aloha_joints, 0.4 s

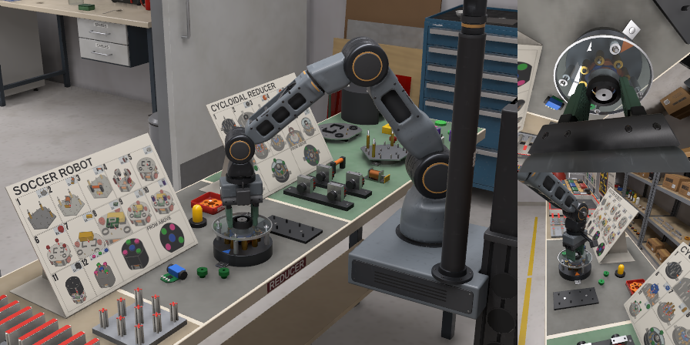R joints -35 27 104 0 50 83, 431 260 90, 0 0 -100, -75 -66 0, 48. Torso joints 490. Base. Camera -544 1677 899, 51 -78 -37, -84 -54 -2
[-0.610, 0.464, 1.808, 0.003, 0.873, 1.452, 0.51, 0.490, 0.000, 0.000, 0.000]

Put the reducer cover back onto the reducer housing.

[-0.611, 0.479, 1.809, 0.002, 0.861, 1.453, 0.64, 0.490, 0.000, 0.000, 0.000]
